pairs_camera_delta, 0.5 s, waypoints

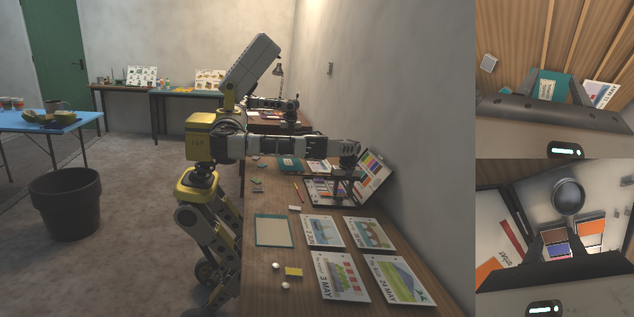R 445 150 1195, -4 92 38, -100 -5 3, 46. L 285 -90 1566, -3 92 38, 100 5 -3, 60. Base. Camera 596, 4 -92 -38

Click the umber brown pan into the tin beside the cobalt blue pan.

R: position x=+1 y=-2 z=-1 rotation rx=+0.0 ry=-0.1 rz=+0.1 grip=+15 | L: position x=+0 y=+0 z=+0 rotation rx=-0.1 ry=+0.0 rz=+0.0 | base forward=+0 left=+0 turn_left=+0.0
